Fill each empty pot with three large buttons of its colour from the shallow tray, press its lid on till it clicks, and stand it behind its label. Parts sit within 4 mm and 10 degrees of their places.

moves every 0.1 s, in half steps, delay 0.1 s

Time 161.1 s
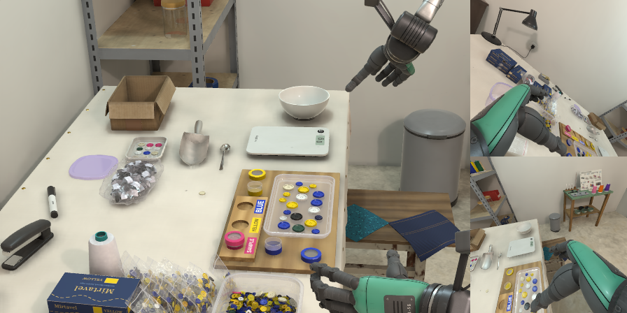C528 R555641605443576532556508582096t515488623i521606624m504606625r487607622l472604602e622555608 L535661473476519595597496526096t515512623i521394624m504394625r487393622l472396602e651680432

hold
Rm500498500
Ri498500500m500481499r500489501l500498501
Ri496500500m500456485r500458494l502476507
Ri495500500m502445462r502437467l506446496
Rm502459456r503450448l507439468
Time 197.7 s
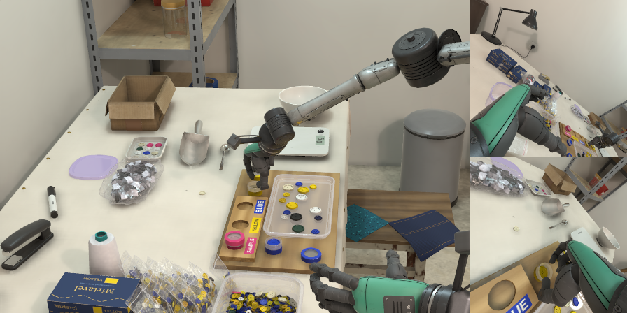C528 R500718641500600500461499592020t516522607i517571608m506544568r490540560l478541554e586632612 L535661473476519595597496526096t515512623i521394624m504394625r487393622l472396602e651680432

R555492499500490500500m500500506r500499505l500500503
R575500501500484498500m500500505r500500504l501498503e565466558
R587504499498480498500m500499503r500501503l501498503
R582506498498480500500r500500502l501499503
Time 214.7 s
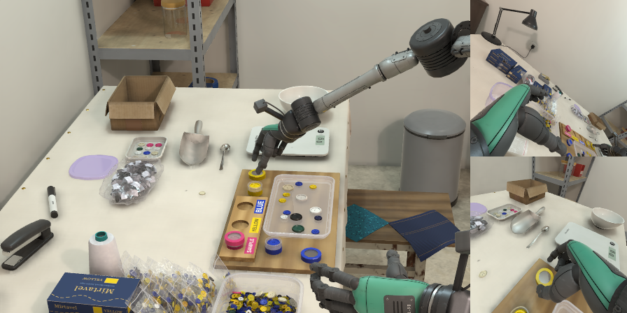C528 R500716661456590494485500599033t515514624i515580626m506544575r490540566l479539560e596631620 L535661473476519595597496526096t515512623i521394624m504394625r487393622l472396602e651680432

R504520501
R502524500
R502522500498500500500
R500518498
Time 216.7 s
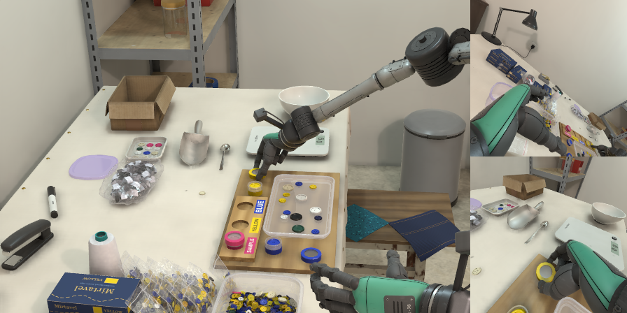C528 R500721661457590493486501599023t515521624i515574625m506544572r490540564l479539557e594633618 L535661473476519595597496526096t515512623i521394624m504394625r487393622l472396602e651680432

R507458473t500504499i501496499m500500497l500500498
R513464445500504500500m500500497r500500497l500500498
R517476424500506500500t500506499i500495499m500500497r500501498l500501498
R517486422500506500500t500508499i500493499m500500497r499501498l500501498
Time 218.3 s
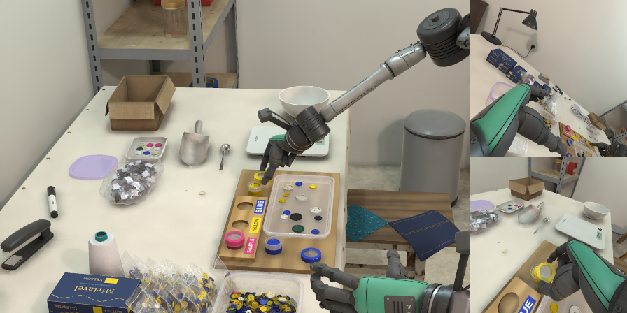C528 R502712639456590496492501600023t515521624i515574625m506544566r490542559l479541553e598627623 L535661473476519595597496526096t515512623i521394624m504394625r487393622l472396602e651680432

R481512503t500506499i500494499
R494512501t500505499i500495499
R500510502
R500510500
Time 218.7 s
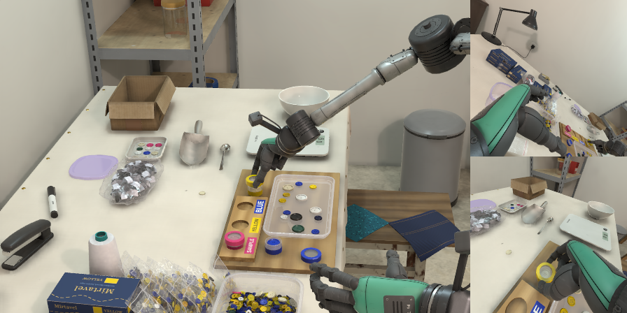C528 R499715640456590496492501600024t515521624i515575625m506545566r490542559l479541553e595629620 L535661473476519595597496526096t515512623i521394624m504394625r487393622l472396602e651680432

R500512500m500499501
R500512500t500507499i501494499m500499500
Rt500508499i501492499m500500499r500500499l500500499
Rt500509499i501491499m500501498r500501498l500501499
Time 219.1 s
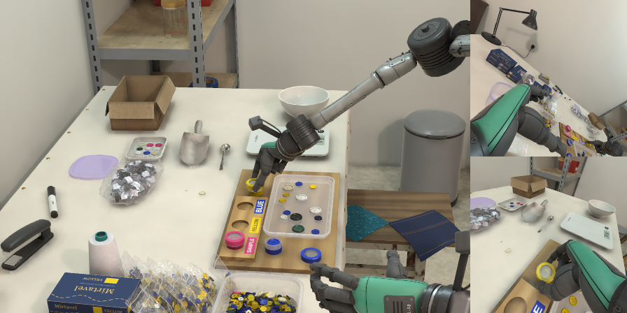C528 R498717640456590496492501600023t515521624i515574625m506544566r490542559l479541553e594630619 L535661473476519595597496526096t515512623i521394624m504394625r487393622l472396602e651680432

Rt500510499i501490499m500501498l500501498
Rt500509499i501492499m500501498
Rt500505499i500495499m500500499
Rt500502500i500498500m500500501l500500501
Rt500499500i500501500r500500501
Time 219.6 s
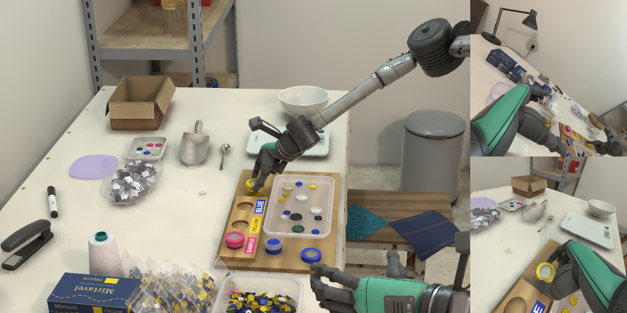C528 R498717640456590496492501600025t515520624i515575625m506545564r490543557l478542552e594630619 L535661473476519595597496526096t515512623i521394624m504394625r487393622l472396602e651680432

Rt500499500i500501500
Rt500498500i500502500
Rt500498500i500502500
Rt500495500i500505500m500499501r500499501l500499501
Rt500495500i500503500m500499505r500500502l500500502
Rm500499507r500497504l501498503
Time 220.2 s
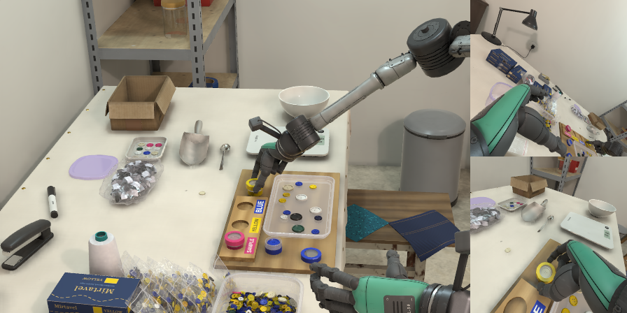C528 R498717640456590496492501600032t515515624i515580625m506544567r490542559l478541553e594630619 L535661473476519595597496526096t515512623i521394624m504394625r487393622l472396602e651680432

Rr500497504l500499503
Rm500500504r500498504
R500498500l500500502
R500496500m500500502r500501503l501499503
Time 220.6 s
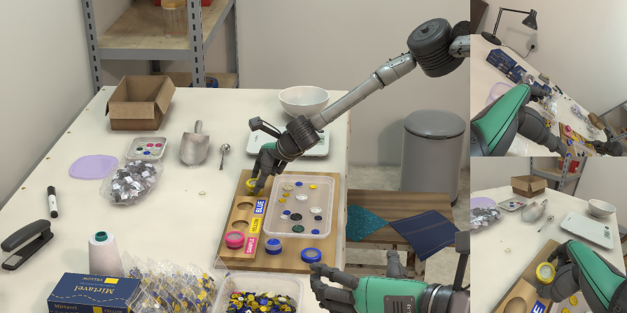C528 R498717640456590496492501600033t515514624i515580625m506544573r490539564l478540557e594630619 L535661473476519595597496526096t515512623i521394624m504394625r487393622l472396602e651680432

R500488498l501499503
R501482496
R502482486
R504486474
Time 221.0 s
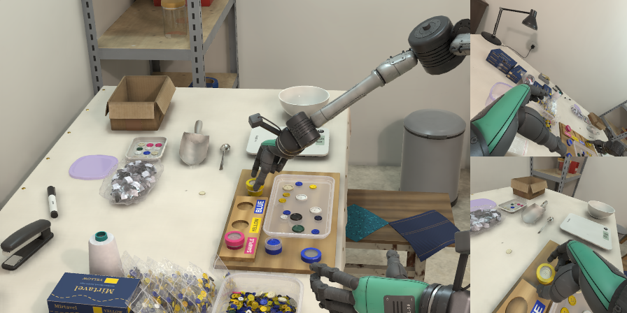C528 R499714638456590496492501600033t515514624i515580625m506544574r491540566l479539559e595629621 L535661473476519595597496526096t515512623i521394624m504394625r487393622l472396602e651680432

R504492466
R503498468
R502504476
R502508486
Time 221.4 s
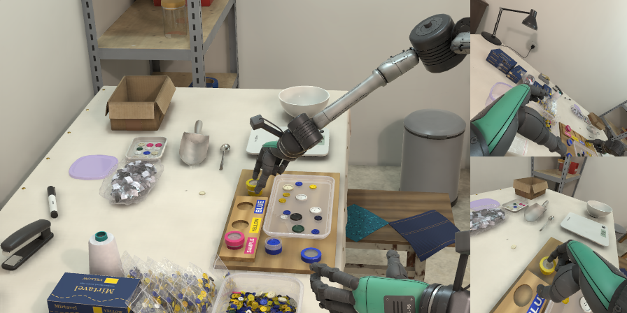C528 R499714632456590496492501600033t515514624i515580625m506544574r491540566l479539559e595629621 L535661473476519595597496526096t515512623i521394624m504394625r487393622l472396602e651680432

R501512494
R500514498
R500518498
R500524498
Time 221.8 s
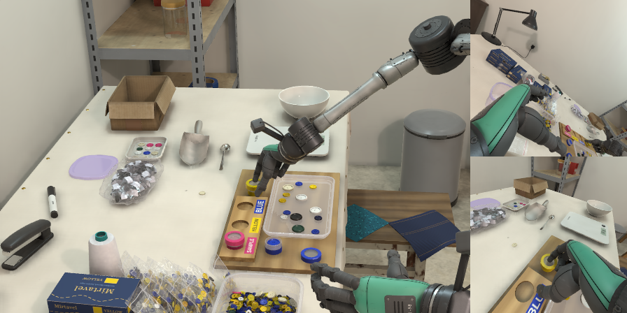C528 R499715632455590497492499600033t515514624i515580625m506544574r491540566l479539559e595630620 L536661473476519595597496526096t515512623i521394624m504394625r487393622l472396602e651680432

R500530498
R500532498i499501500
R500530498
hold
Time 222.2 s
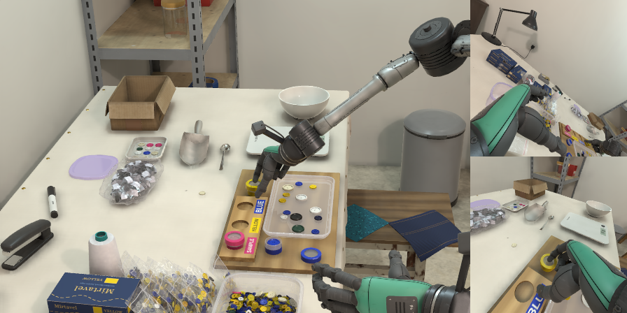C528 R499715632455589498492498600033t515514624i516580625m506544574r491540566l479539559e594630619 L536661473476519595597496526096t515512623i521394624m504394625r487393622l472396602e651680432

hold
R500522498i498500501
R500512498
R500504500
R499496504
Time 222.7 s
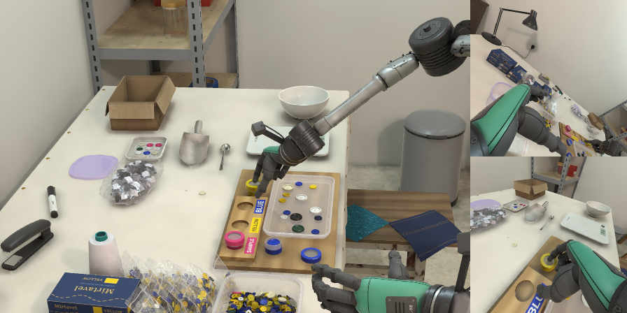C528 R499715631456590498492498600034t515514624i516581625m506544574r491540566l479539559e595630620 L536661473476519595597496526096t515512623i521394624m504394625r487393622l472396602e651680432

R498492512i498499501
R498492524
R496494536i501500500
R495500542
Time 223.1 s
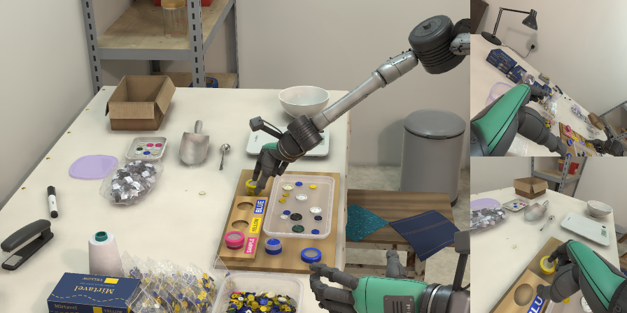C528 R499714635456590496492500600033t515514624i514580626m506544574r491540566l479539559e595629621 L535661473476519595597496526096t515512623i521394624m504394625r487393622l472396602e651680432

R497512530i501500499
R500522514
R499522504
R500514502
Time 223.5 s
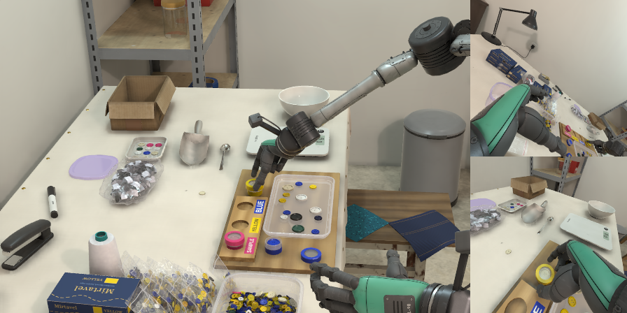C528 R498717640457590496492501600033t515514624i515580625m506544574r491540566l479539559e594631620 L535661473476519595597496526096t515512623i521394624m504394625r487393622l472396602e651680432

R500506500
hold
hold
hold
R500500500500498500500t500505500i500495500
